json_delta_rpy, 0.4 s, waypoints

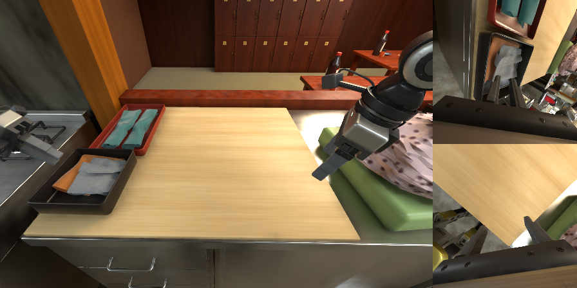R 391 -224 150, 14 20 -97, 80 -59 0, 80. L 457 410 94, -2 -69 -73, -2 -73 69, 20. Base. Head 0 40. Camera 125 0 416, 77 0 -64, 0 -100 0

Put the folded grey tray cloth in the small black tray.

{"right": {"position": {"x": 0.0, "y": 0.1, "z": 0.0}}, "left": {"position": {"x": -0.1, "y": 1.3, "z": 1.2}, "rotation": {"roll": 0.4, "pitch": 0.0, "yaw": 0.0}}, "base": {"forward": -0.1, "left": 0.0, "turn_left": 0.0}}
